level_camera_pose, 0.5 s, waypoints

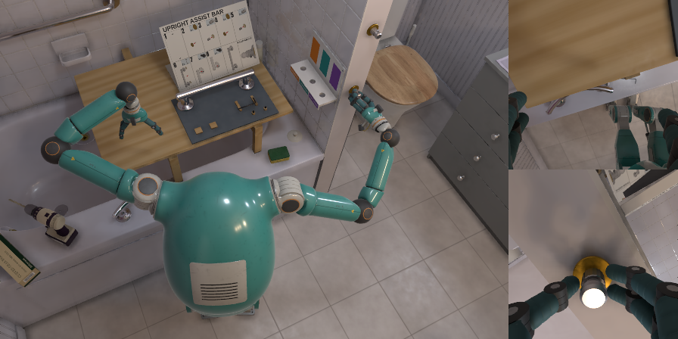R 439 1312 1170, -43 -2 90, -79 -48 -38, 26, tips 0 -22 146, 12 20 146, -12 21 147. L -415 1356 998, 0 100 0, 100 0 7, 126, tips 0 75 145, 12 -74 147, -12 -74 147. Base. Camera 2329, 2 85 53, 100 -2 0
R610828543457498590421452462026t500500500i500500500m500500500 L396839499500600500600500507126t500500500i500500500m500500500 B500500500

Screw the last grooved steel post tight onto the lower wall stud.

R610828543458499591428561467026t500500499
